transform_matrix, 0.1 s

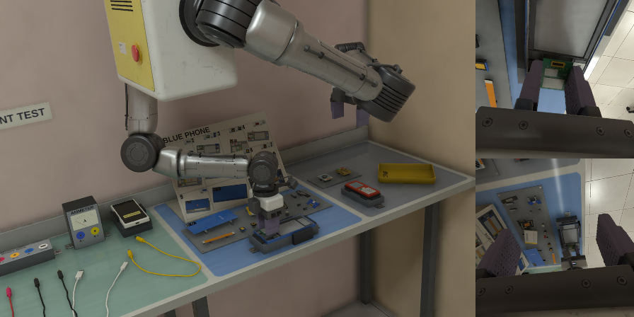R 509 3 293, 0 0 -100, 0 -100 0, 94. L 202 -17 57, -1 0 -100, 0 -100 0, 31. Camera -378 -1037 721, 42 83 -36, 87 -48 -10
right matrix: 1.000 0.000 0.000 0.509 0.000 -1.000 0.000 0.003 0.000 0.000 -1.000 0.293; gripper: 0.094
left matrix: 1.000 -0.001 -0.008 0.202 -0.001 -1.000 -0.003 -0.017 -0.008 0.003 -1.000 0.057; gripper: 0.031

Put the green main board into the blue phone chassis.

right matrix: 1.000 0.000 0.001 0.509 0.000 -1.000 0.000 0.003 0.001 0.000 -1.000 0.293
left matrix: 1.000 0.000 -0.007 0.201 0.000 -1.000 -0.003 -0.018 -0.007 0.003 -1.000 0.053; gripper: 0.026
